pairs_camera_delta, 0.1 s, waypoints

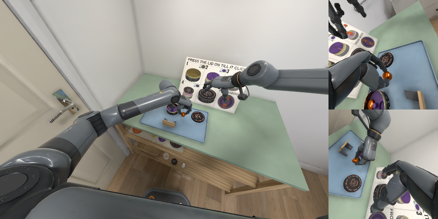R 271 -80 590, 14 45 88, -78 -50 38, 96, tips 17 -13 122, 29 105 124, 6 107 124, -13 40 67. L 120 18 686, 0 65 76, -98 16 -14, 10, tips 16 -28 123, 25 -65 124, 6 -44 65, -13 -41 58. Base. Camera 1401, 0 -66 -75

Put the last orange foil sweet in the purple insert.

R: position x=+0 y=+0 z=+1 rotation rx=+0.1 ry=+0.1 rz=-0.3 thumb thumb_x=+0 thumb_y=+0 thumb_z=+0 index index_x=+0 index_y=+0 index_z=+0 middle middle_x=+0 middle_y=+0 middle_z=+0 ring ring_x=+0 ring_y=+0 ring_z=-1 | L: position x=-22 y=-16 z=+7 rotation rx=-0.6 ry=+2.9 rz=+3.0 grip=-10 thumb thumb_x=+2 thumb_y=-6 thumb_z=-1 index index_x=-1 index_y=+6 index_z=-2 middle middle_x=+0 middle_y=-1 middle_z=-1 ring ring_x=+0 ring_y=-1 ring_z=-1 | base forward=+0 left=+0 turn_left=+0.0
